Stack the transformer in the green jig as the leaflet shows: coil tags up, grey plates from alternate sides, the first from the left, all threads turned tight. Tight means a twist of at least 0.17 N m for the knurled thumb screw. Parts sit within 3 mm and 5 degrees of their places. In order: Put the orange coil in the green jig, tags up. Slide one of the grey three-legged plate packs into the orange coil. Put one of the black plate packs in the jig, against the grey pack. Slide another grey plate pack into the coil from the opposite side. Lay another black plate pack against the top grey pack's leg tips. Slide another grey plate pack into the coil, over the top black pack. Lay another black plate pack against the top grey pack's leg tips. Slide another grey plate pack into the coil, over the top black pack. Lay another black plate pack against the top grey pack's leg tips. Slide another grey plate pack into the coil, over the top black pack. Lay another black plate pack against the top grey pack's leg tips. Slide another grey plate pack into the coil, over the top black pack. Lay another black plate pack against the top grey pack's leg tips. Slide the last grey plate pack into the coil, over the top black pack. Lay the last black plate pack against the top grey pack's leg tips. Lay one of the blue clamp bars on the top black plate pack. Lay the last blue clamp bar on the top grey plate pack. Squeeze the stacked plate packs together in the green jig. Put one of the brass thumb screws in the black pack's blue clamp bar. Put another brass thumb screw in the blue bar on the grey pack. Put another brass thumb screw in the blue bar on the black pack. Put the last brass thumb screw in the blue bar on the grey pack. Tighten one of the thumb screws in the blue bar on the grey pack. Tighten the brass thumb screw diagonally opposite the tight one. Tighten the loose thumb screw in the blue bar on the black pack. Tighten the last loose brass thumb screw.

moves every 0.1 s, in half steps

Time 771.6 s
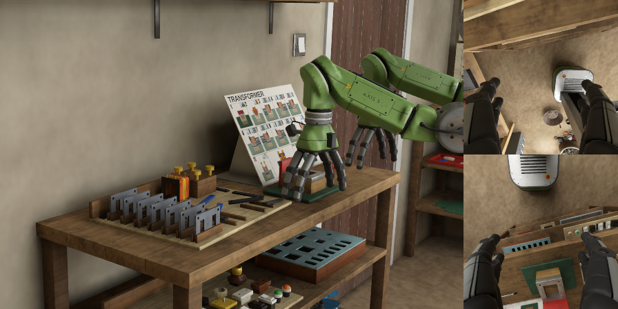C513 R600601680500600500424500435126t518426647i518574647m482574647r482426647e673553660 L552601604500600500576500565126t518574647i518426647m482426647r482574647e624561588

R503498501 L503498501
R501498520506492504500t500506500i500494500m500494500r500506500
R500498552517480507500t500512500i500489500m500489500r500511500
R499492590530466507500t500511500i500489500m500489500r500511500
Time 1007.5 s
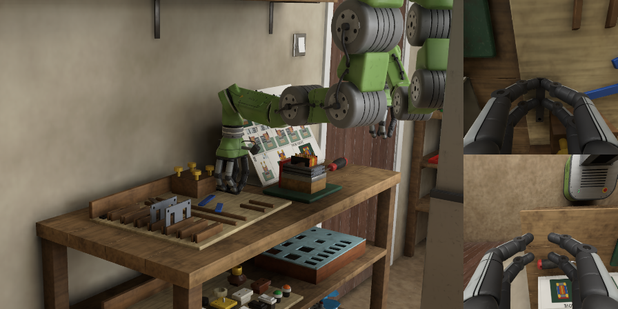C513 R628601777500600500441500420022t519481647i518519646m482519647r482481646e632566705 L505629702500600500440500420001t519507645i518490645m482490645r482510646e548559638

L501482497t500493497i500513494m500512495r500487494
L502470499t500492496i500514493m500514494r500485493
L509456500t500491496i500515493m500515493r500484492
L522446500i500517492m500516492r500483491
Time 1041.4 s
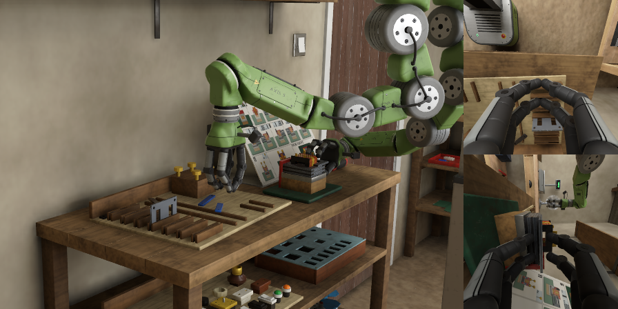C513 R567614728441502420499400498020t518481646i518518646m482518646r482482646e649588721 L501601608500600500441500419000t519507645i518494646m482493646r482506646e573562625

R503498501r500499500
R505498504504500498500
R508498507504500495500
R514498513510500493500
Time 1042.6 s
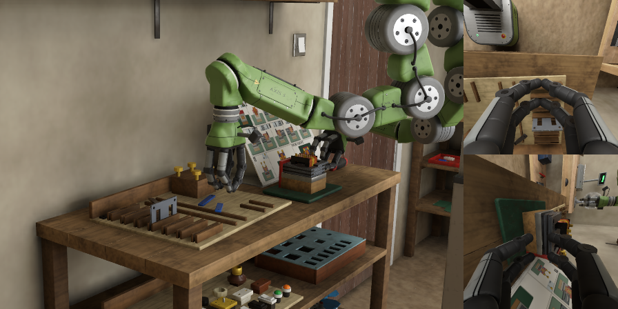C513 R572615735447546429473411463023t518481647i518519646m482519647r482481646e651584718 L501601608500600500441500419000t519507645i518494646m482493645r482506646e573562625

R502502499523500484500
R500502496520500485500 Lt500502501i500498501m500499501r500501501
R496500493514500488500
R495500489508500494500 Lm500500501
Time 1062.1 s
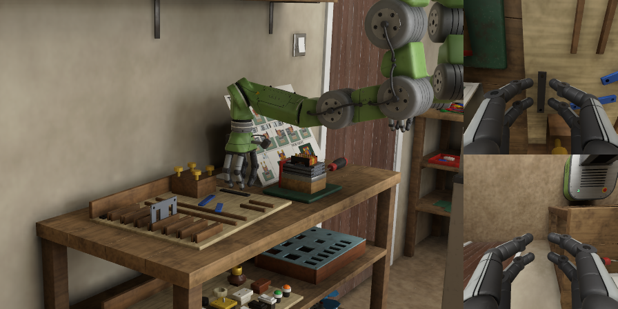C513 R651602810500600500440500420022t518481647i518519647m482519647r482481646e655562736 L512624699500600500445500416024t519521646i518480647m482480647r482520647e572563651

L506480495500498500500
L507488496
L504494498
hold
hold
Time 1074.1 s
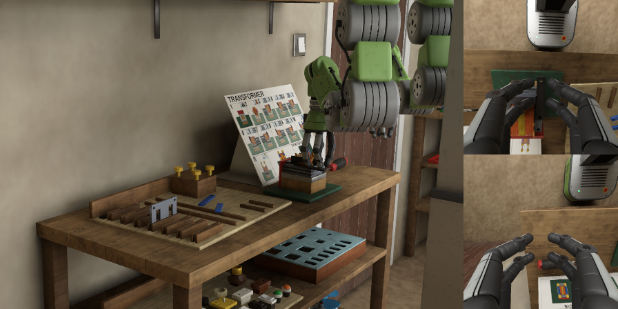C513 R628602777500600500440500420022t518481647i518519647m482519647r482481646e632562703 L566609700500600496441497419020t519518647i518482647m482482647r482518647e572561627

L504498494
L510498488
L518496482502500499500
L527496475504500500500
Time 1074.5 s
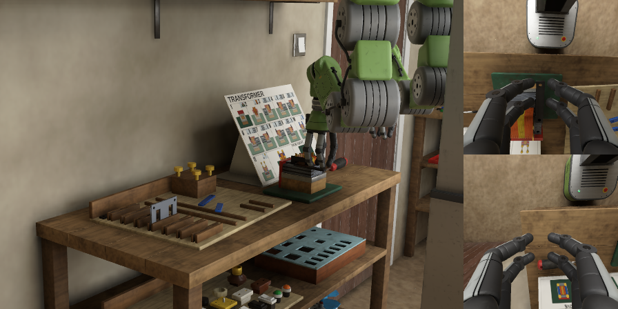C513 R628602777500600500440500420022t518481647i518519647m482519647r482481646e632562703 L568608699500600496441497419019t519518647i518483646m482482647r482517647e573561625

L534498469
L534502469503500501500
L529506474
L519508481502500499500
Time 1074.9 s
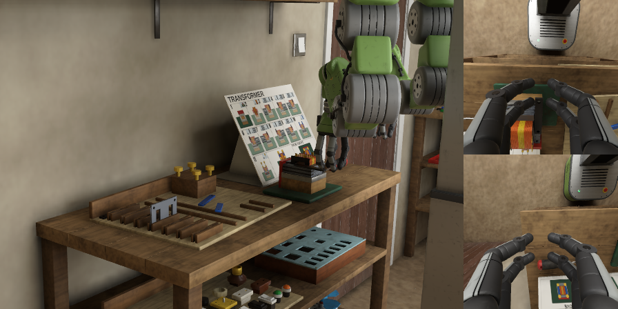C513 R628602777500600500440500420022t518481647i518519647m482519647r482481646e632562703 L575609692500600499441499419019t519518647i518483646m482482647r482517647e575562617

L512512489502502499500
L507512492
L503508496
hold
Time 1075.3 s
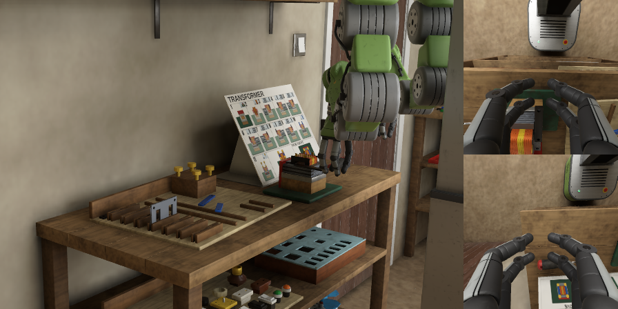C513 R628602777500600500440500420022t518481647i518519647m482519647r482481646e632562704 L577611691500600500440500420019t519518647i518483646m482482647r482517647e575564615

hold
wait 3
Lt500494499i500504500m500505500r500495500
hold
Lt500494500i500504500m500505500r500495500
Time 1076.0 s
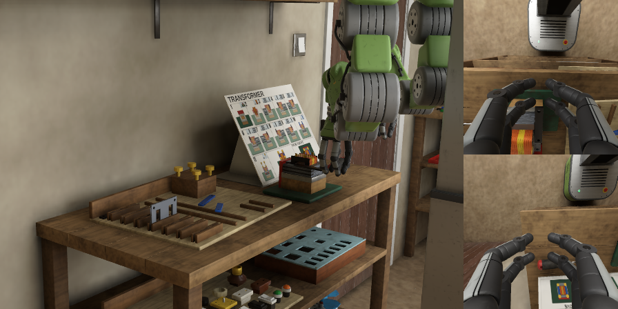C513 R628602777500600500440500420022t518481647i518519647m482519647r482481646e632562703 L577611691500600500440500420012t519513646i518485646m482485647r482514647e575564616

Lt500495500i500505500m500505500r500495500
Lt500495500m500505500r500495500
Lt500495500i500505500m500505500r500495500
Lt500495500i500505500m500506500r500494500
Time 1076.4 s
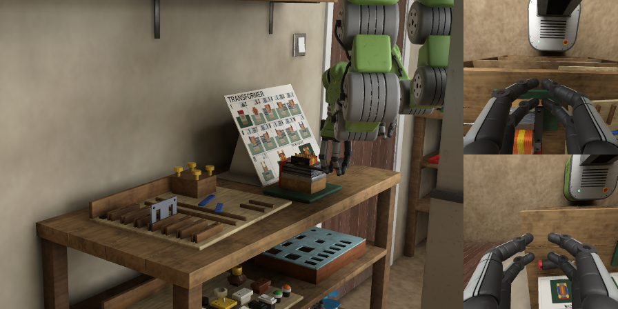C513 R628602777500600500440500420022t518481647i518519647m482519647r482481646e632562703 L577611691500600500440500420001t519507647i518490646m482491647r482509647e575564616

Lt500497500i500505500
Lt500499499i500501499m500502499r500498499
L499498498t500495498i500506497m500507497r500493497
L496498502
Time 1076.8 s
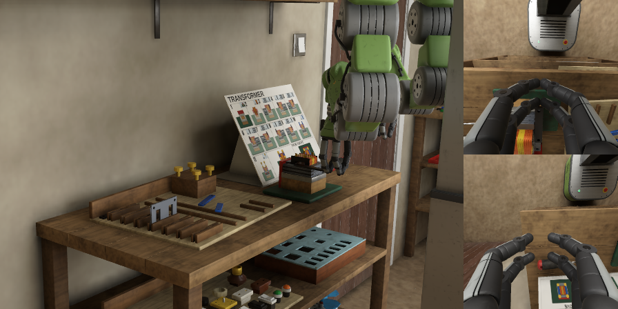C513 R628602777500600500440500420022t518481647i518519647m482519647r482481646e632562703 L577611691500600500440500420000t519505646i518492646m482494647r482506647e575564616

L493498504t500494498i500508497m500509496r500491496
L491500505t500496498i500506498m500506497r500494497
L491500505
L491498505
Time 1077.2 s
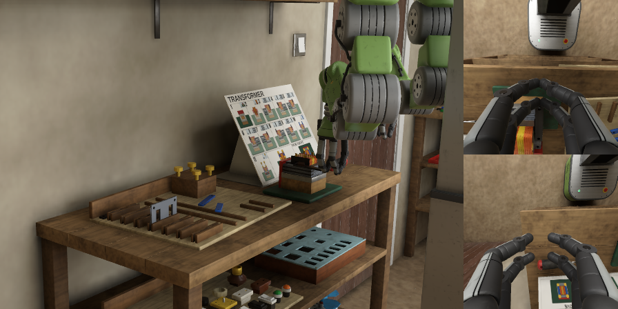C513 R628602777500600500440500420022t518481647i518519647m482519647r482481646e632562703 L575611693500600500441500420000t519504646i518492647m482494647r482506647e575563617

L493498504
L493498504
L491498505t500497499i500505498r500495498
L490500503m500505498
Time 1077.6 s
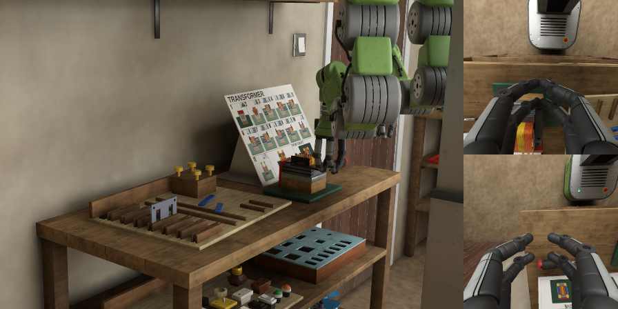C513 R628602777500600500440500420022t518481647i518519647m482519647r482481646e632562703 L573611695500600500440500420000t519505647i518492647m482494647r482506647e574563619

L490500503
L491498505t500497498
L491498505
L493500504
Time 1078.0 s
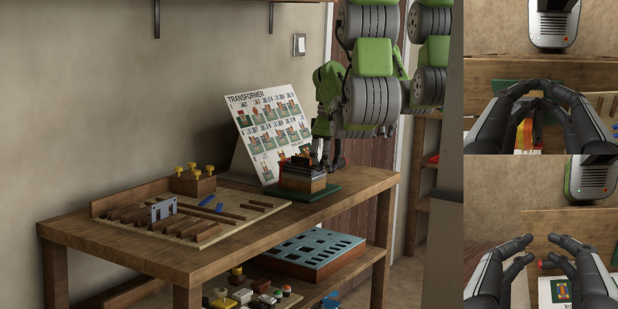C513 R628602777500600500440500420022t518481647i518519647m482519647r482481646e632562703 L571611696500600500440500420000t519505646i518492647m482494647r482506647e574563620

L493500504
L491498505r500496498
L490498503m500504498
L490498503
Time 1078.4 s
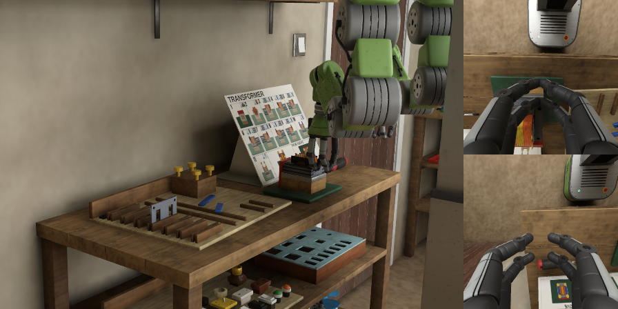C513 R628602777500600500440500420022t518481647i518519647m482519647r482481646e632562703 L569611697500600500440500420000t519505646i518492646m482494647r482506647e573563622

L491498505i500504498
L493498504t500497499
L496500500
L497500499
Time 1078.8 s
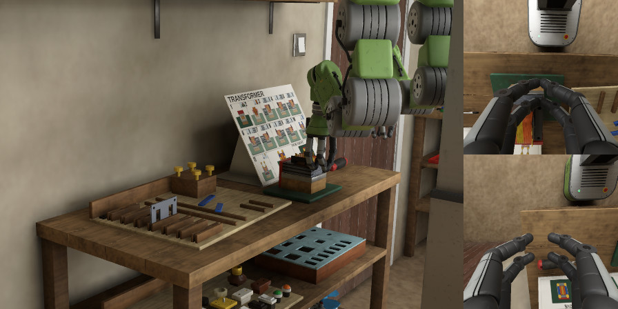C513 R628602777500600500440500420022t518481647i518519647m482519647r482481646e632562703 L568611698500600500440500420000t519505646i518492646m482493646r482506646e573563623

hold
Lt500498498
Lr500496498
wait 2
L504496494m500503498
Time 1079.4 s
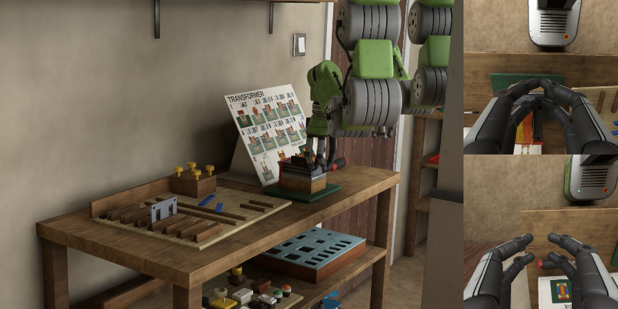C513 R628602777500600500440500420022t518481647i518519647m482519647r482481646e632562703 L568611698500600500440500420000t519505646i518492646m482494646r482506646e573563623

L508490489t500500499i500501500m500500499r500500499
L512482480500502500500t500506500i500495500m500494500r500506500
Re500498500 L514474470500506500500t500511501i500491501m500490501r500511501e504498478
L500472455500512500500m500491501
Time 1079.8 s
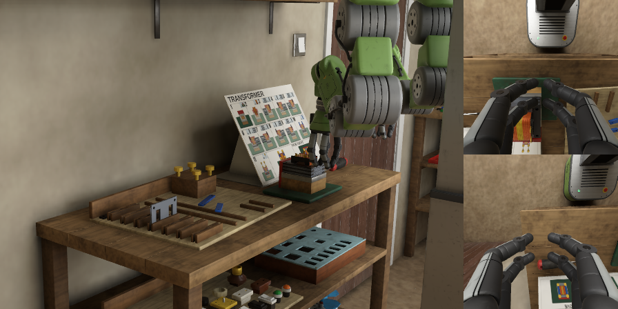C513 R628602777500600500440500420022t518481647i518519647m482519647r482481646e632561703 L570607694500600500438500422011t519514646i518487646m482487647r482513647e573562619

L479474446500518500500
L451478440500526500500t500501500i500499500m500498500r500502500
L429484435498534501500
L413490436498536501500t500499500m500501500r500499500
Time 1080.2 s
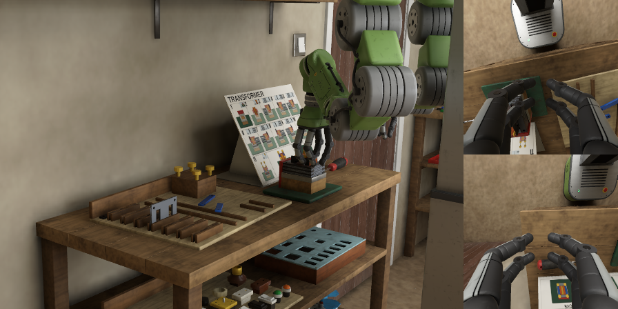C513 R628602777500600500440500420022t518481647i518519647m482519647r482481646e632561703 L558603681500600501422501437016t519516646i518484647m482483647r482517647e573562609

L407494437498536501500
L405496441498536501500
L405498441498538501500i500501500m500501500r500499500
L403498442498538501500
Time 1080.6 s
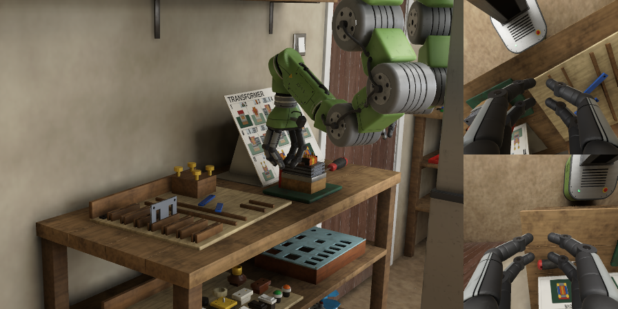C513 R628602777500600500440500420022t518481647i518519647m482519647r482481646e632561704 L537602668501600501408501461015t519515647i518484647m482484647r482516647e572564604

L403500442498536501500
L403500442499536503500e485500506
L403500442499536503500e481494507
L402498445499536503500e474496511
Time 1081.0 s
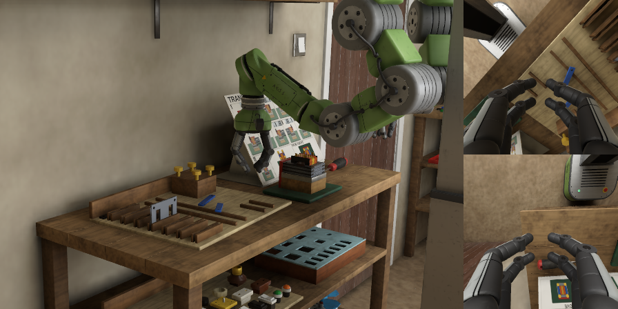C513 R628602777500600500440500420022t518481647i518519647m482519647r482481646e632561703 L518602658501600500401501484015t519515647i518485647m482485647r482515647e568564605

L402500445499538503500e466498513
L402502445501538502500e459496512
L401502443501536502500e452496511
L403504442499536503500e448494509
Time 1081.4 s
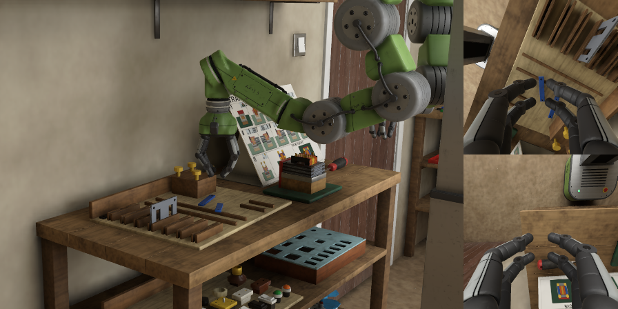C513 R628602777500600500440500420022t518481647i518519647m482519647r482481646e632561703 L494603645502600501401502515015t519515647i518485647m482485647r482515647e559563608

L403506442499536503500e443490507
L404508444500536504500e441492503
L407514446500536504500
L417518453499534503500
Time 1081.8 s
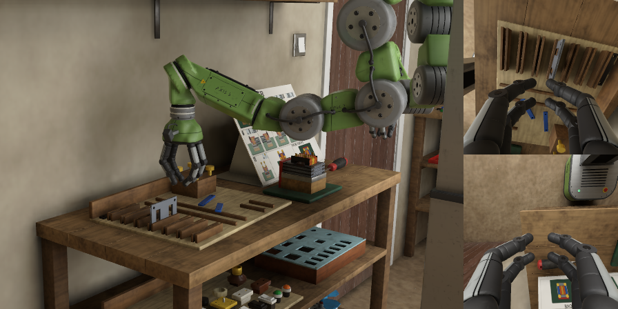C513 R628602777500600500440500420022t518481647i518519647m482519647r482481646e632561703 L476605634502600500408501538015t519515647i518485647m482485647r482515647e545561609

L430520460499528503500
L453518470500520504500
L473512482502512504500
L488506490501506502500
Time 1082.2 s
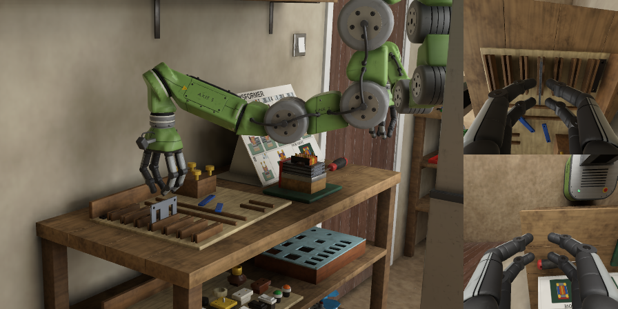C513 R628602777500600500440500420022t518481647i518519647m482519647r482481646e632561703 L464609628501600500415501553015t519515647i518485647m482485647r482515647e537563609

L498500496499502503500
hold
hold
hold
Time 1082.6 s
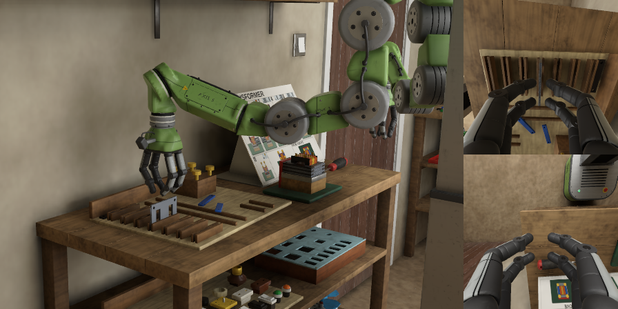C513 R628602777500600500440500420022t518481647i518519647m482519647r482481646e632561703 L464609628500600500415500553015t519515647i518485647m482485647r482515647e536563609

L501502497
L502506499
L502512499
L502516499
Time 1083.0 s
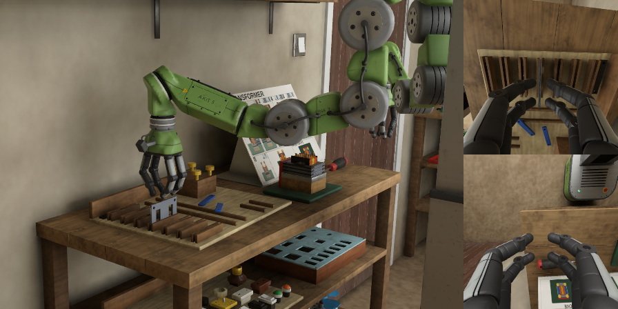C513 R628602777500600500440500420022t518481647i518519647m482519647r482481646e632561703 L464611628500600500415500553015t519515647i518485647m482485647r482515647e537564609

L502518499
L502520499
L502520499
L502518499
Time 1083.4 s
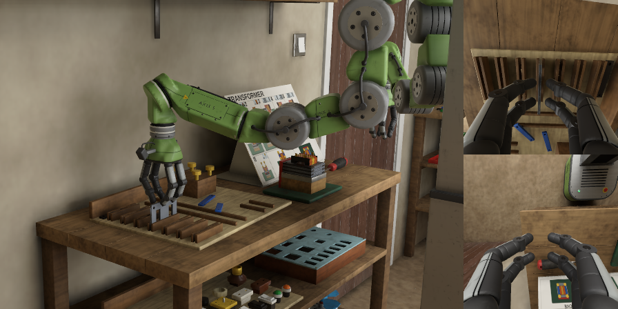C513 R628602777500600500440500420022t518481647i518519647m482519647r482481646e632561703 L464616628500600500415500553015t519515647i518485647m482485647r482515647e537566609

L502514499
L501508497
hold
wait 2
Lt500495500i500505500m500505500r500494500
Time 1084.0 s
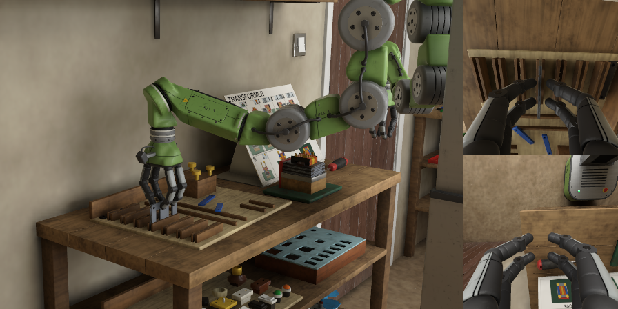C513 R628602777500600500440500420022t518481647i518519647m482519647r482481646e632561703 L464618628500600500415500553015t519515647i518485647m482485647r482515647e537567608

hold
Lt500495500i500506500m500506500r500494500
Lt500495500i500506500m500506500r500494500
Lt500495500i500506500m500506500r500494500
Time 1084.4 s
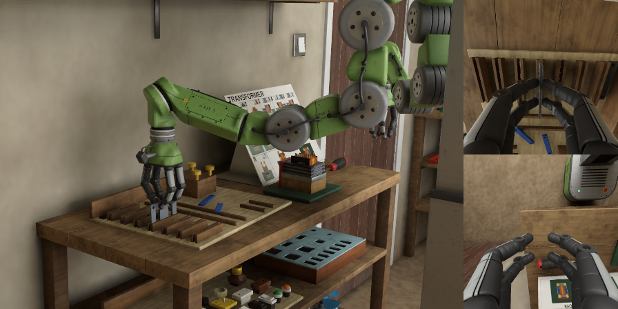C513 R628602777500600500440500420022t518481647i518519647m482519647r482481646e632561703 L464617628500600500415500553003t519509647i518490647m482490647r482509647e537567608

Lt500499500i500503499m500503499r500497499
L502500499t500488493i500520489m500520489r500481489
Lt500476485i500535476m500535476r500465476
Lt500469479i500543466m500543466r500457465
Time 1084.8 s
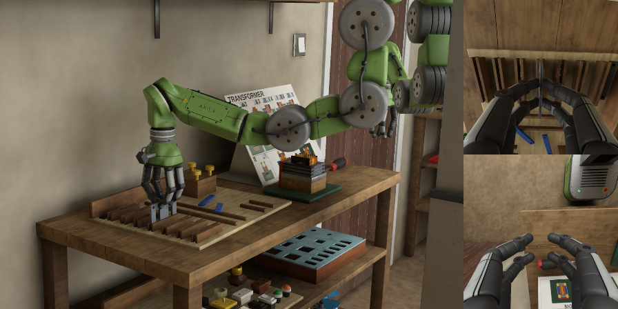C513 R628602777500600500440500420022t518481647i518519647m482519647r482481646e632561703 L464618628500600500415500553000t519508646i518493646m482492646r482507647e537567608

L502498499i500542467m500542467r500458466
Lt500471480m500541468r500458467
Lr500459468
hold
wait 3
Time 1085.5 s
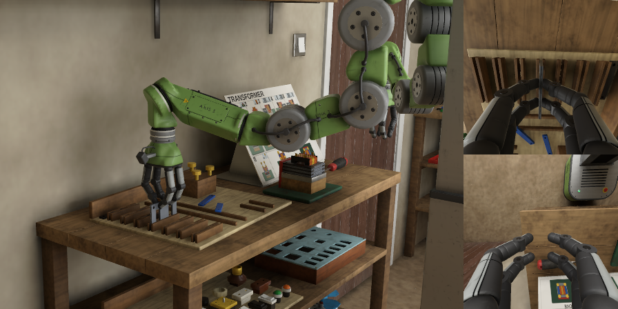C513 R628602777500600500440500420022t518481647i518519647m482519647r482481646e632561703 L464618628500600500416500553000t519507645i518493646m482493646r482507646e538568608

L502496499
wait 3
L500490500
L500480500
L502466499
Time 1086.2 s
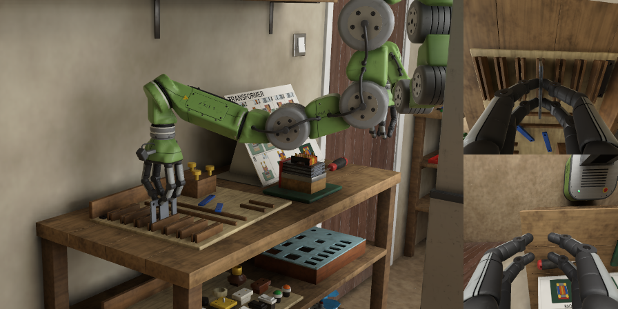C513 R628602777500600500440500420022t518481647i518519647m482519647r482481646e632561703 L464615628500600500416500554000t519507645i518493646m482493646r482507646e537567609

L501454502501498497500
L501444515502494490500
L499438532503490483500
L499446555505482475500
